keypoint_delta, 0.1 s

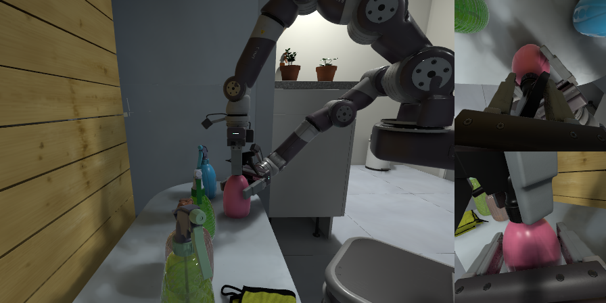R 23 248 618, -68 17 -71, -72 0 69, 80. L 30 184 624, 1 100 -1, 12 0 99, 45. Camera 786, 0 21 98, 100 0 0

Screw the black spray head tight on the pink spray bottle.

R500499500496501504504501496 L500464500498500501502500501
